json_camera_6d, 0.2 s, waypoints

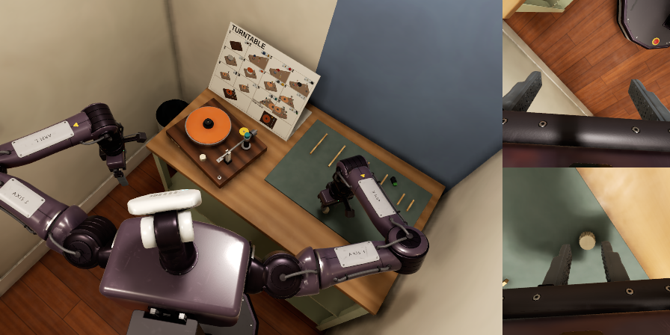R 279 137 1344, -6 47 88, -94 27 -21, 37. L -417 -3 1226, -6 47 88, 20 87 -45, 110. Base. Camera 1293, 6 -47 -88
{"right": {"position": [0.279, 0.137, 1.344], "rotation": [0.334, 0.842, -0.424, -0.940, 0.268, -0.210], "gripper": 0.037}, "left": {"position": [-0.417, -0.003, 1.226], "rotation": [0.979, -0.146, 0.142, 0.195, 0.873, -0.448], "gripper": 0.110}, "base": [0.000, 0.000, 0.000]}

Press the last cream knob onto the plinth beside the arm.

{"right": {"position": [0.279, 0.137, 1.344], "rotation": [0.334, 0.842, -0.424, -0.940, 0.268, -0.209], "gripper": 0.037}, "left": {"position": [-0.417, -0.003, 1.226], "rotation": [0.979, -0.146, 0.143, 0.195, 0.872, -0.448], "gripper": 0.110}, "base": [0.000, 0.000, 0.000]}
